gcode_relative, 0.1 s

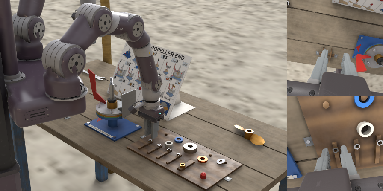R 444 -58 44, 0 0 -100, 26 -97 0, 25. L 401 414 307, 0 0 -100, 26 -96 0, 30. Base. Camera -368 -1420 945, 45 79 -42, 87 -50 0

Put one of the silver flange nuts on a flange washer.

T1 G91 G1 X0.1 Y-0.1 Z-7.0
